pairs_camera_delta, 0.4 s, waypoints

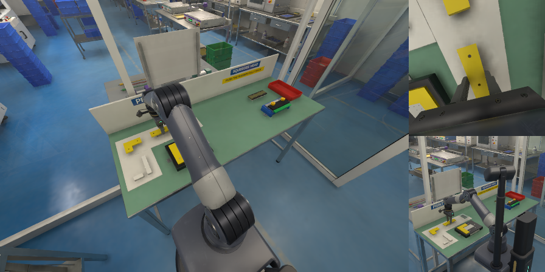R -258 -41 888, 1 65 76, -52 -65 56, 38. Base. Camera 692, 0 -65 -76

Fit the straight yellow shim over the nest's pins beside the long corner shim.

position x=+45 y=+3 z=-48 grip=-9 | base forward=+0 left=+0 turn_left=+0.0
